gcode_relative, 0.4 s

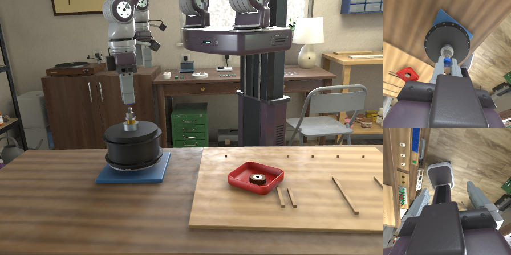R 317 -149 247, 0 0 -100, 0 -100 0, 94. L 499 247 212, 0 0 -100, -15 -99 0, 19. Base. Camera 726 1093 412, -41 -85 -32, -89 45 -4

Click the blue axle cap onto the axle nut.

T2 G91 G1 X-0.3 Y-0.3 Z-1.8 A0.0 B0.0 C0.0 S0.0
